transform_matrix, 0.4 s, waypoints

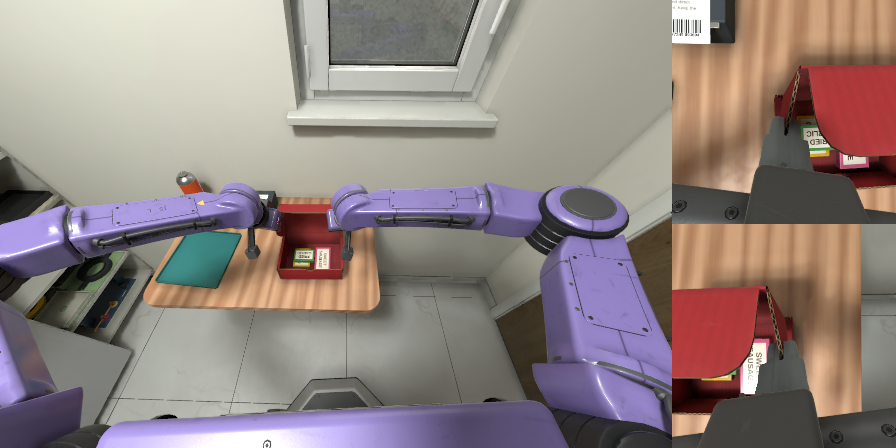R 542 -39 167, 49 6 -87, 11 -99 0, 2. L 553 156 166, 48 -12 -87, -24 -97 0, 2. Base. Camera 126 -2 676, 64 -3 -77, -4 -100 0
right matrix: 0.864 0.111 0.492 0.542 0.095 -0.994 0.058 -0.039 0.495 -0.003 -0.869 0.167; gripper: 0.002
left matrix: 0.844 -0.242 0.480 0.553 -0.209 -0.970 -0.122 0.156 0.495 0.003 -0.869 0.166; gripper: 0.002
base: 0.000 0.000 0.000

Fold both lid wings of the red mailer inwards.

right matrix: 0.851 -0.204 0.484 0.543 -0.179 -0.979 -0.098 -0.022 0.494 -0.003 -0.869 0.167; gripper: 0.000
left matrix: 0.867 0.073 0.493 0.553 0.065 -0.997 0.034 0.140 0.495 0.003 -0.869 0.166; gripper: 0.000
